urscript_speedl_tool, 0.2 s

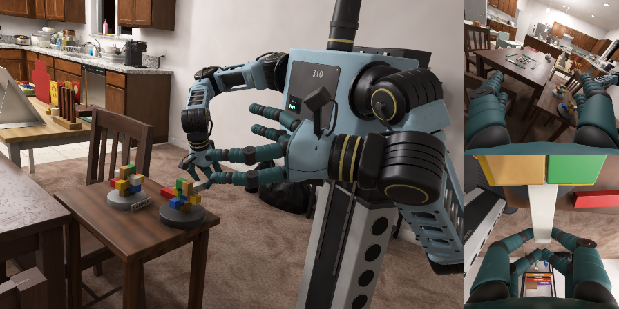R -36 404 992, 21 92 32, -81 -2 59, 17, tips 18 -16 130, 19 17 131, -19 5 126, -19 -5 127. L 25 126 471, -88 7 47, 41 -36 84, 112, tips 19 66 131, 19 -66 131, -19 -66 131, -19 66 131. Base. Camera 1251, 3 30 95, 99 -11 0

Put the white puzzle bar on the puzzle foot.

speedl(in_tool([0.024, 0.000, -0.007, 0.00, 0.00, 0.00]), a=5) # right
rq_move(251) # right
set_thumb([0.000, 0.000, 0.000]) # right
set_index([0.000, 0.000, 0.000]) # right
set_middle([0.000, 0.000, 0.000]) # right
set_ring([0.000, 0.000, 0.000]) # right
speedl(in_tool([0.000, 0.000, 0.000, 0.00, 0.00, 0.00]), a=5) # left
rq_move(0) # left
set_thumb([0.000, 0.000, 0.000]) # left
set_index([0.000, 0.000, 0.000]) # left
set_middle([0.000, 0.000, 0.000]) # left
set_ring([0.000, 0.000, 0.000]) # left
set_base([0.000, 0.000, 0.00])
